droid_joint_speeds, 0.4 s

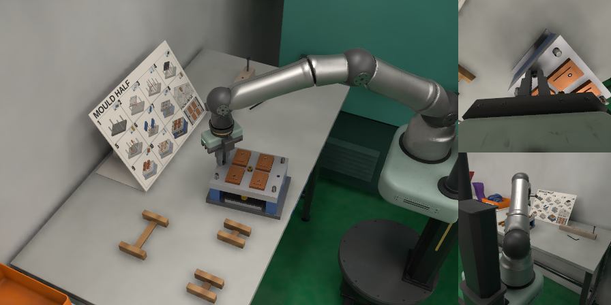R joints -41 52 -7 55 6 74 69, 576 410 977, -1 0 -100, -56 -83 0, 11. Torso joints 509. Base. Camera 140 1263 1991, 30 -63 -72, -90 -43 0

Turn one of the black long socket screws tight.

[-0.06, 0.00, -0.14, 0.01, 0.11, 0.00, 0.66, 1.00, 0.000, 0.000, 0.000, 0.000]
